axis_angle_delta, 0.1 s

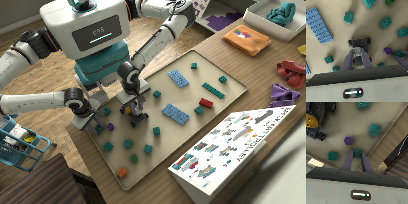R 362 -208 25, 0 0 -100, 45 -89 0, 30. L 406 -7 62, 0 0 -100, 8 -100 0, 30. Base. Camera 804 -149 761, -47 27 -84, 56 83 -5

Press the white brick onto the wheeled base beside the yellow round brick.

right position: 0.1 0.0 0.0; gripper: 0.0
left position: -0.1 0.0 -1.2; rotation: 0.14 0.30 -0.94 0.4; gripper: 0.0
base: 0.0 0.0 0.0
